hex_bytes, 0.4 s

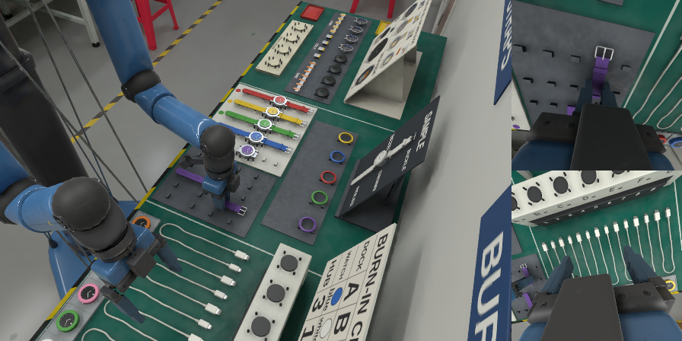R -161 667 267, 33 92 -19, -50 0 -87, 94. L -67 840 578, 0 100 0, -42 0 -91, 19. Camera 858, 2 78 63, 100 -2 0

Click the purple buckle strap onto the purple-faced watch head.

8008008008008008000008137896FF800800800FFF
